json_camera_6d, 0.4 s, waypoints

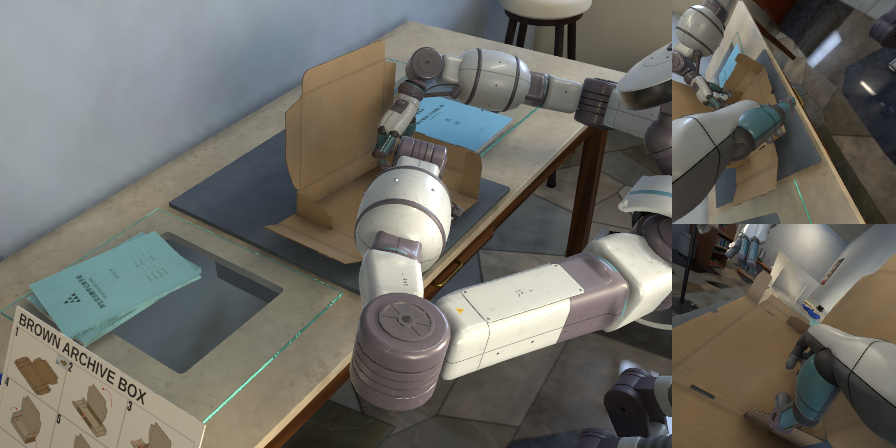R 135 -142 1950, -11 89 44, -60 29 -74, 28, tips 24 23 132, 25 89 136, 9 55 93. L 116 50 1571, -42 78 46, -43 28 -86, 0, tips 84 -118 98, 33 -101 130, 7 -105 138. Base. Camera 1102, -4 -81 -59
{"right": {"position": [0.135, -0.142, 1.950], "rotation": [0.788, 0.353, -0.504, -0.604, 0.292, -0.741], "gripper": 0.028, "thumb": [0.024, 0.023, 0.132], "index": [0.025, 0.089, 0.136], "middle": [0.009, 0.055, 0.093]}, "left": {"position": [0.116, 0.050, 1.571], "rotation": [0.797, 0.560, -0.224, -0.435, 0.276, -0.857], "gripper": 0.000, "thumb": [0.084, -0.118, 0.098], "index": [0.033, -0.101, 0.130], "middle": [0.007, -0.105, 0.138]}, "base": [0.000, 0.000, 0.000]}

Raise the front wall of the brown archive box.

{"right": {"position": [0.135, -0.126, 1.963], "rotation": [0.788, 0.342, -0.512, -0.600, 0.243, -0.762], "gripper": 0.035, "thumb": [0.027, 0.016, 0.133], "index": [0.025, 0.089, 0.135], "middle": [0.009, 0.055, 0.094]}, "left": {"position": [0.094, 0.048, 1.594], "rotation": [0.797, 0.559, -0.229, -0.440, 0.276, -0.855], "gripper": 0.000, "thumb": [0.084, -0.118, 0.098], "index": [0.033, -0.101, 0.130], "middle": [0.007, -0.105, 0.137]}, "base": [0.000, 0.000, 0.000]}
